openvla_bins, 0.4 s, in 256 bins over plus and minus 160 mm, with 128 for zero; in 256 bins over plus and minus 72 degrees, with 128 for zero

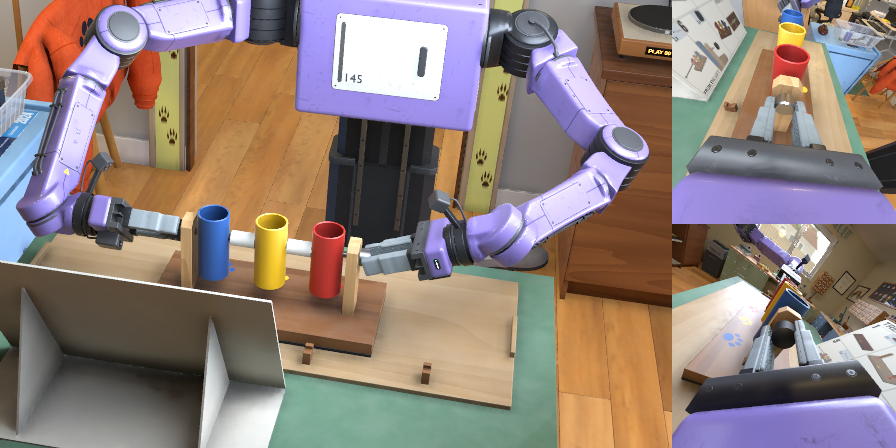R -254 6 1741, 98 15 -11, -7 -25 -97, 31. L 57 54 1707, -93 18 31, 18 -50 84, 27. Base. Camera 1066, 7 -85 -52

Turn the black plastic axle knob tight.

128 128 129 210 140 119 57 128 128 128 128 128 128 46 128 128 128
